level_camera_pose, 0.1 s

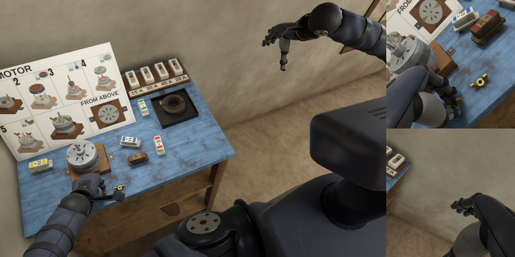R 279 572 649, 0 100 0, -32 0 95, 96, tips 15 -12 123, 21 106 124, 4 106 125, -13 107 122, -28 104 102. L -268 829 273, 0 100 -1, 23 -1 -97, 6, tips 15 -34 125, 24 -55 126, 6 -55 125, -9 -40 61, -21 -39 55. Base. Camera 844, 3 84 54, 100 -3 0
R570643412500600500468500595096t500500500i500500500m500500500r500500500l500500500 L433707318500600499523499403006t500500500i500500500m500500500r500500500l500500500 B500500500

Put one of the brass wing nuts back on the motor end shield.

L433703318500600500523500403000t501490497i499504499m500504498r500500497l500500499
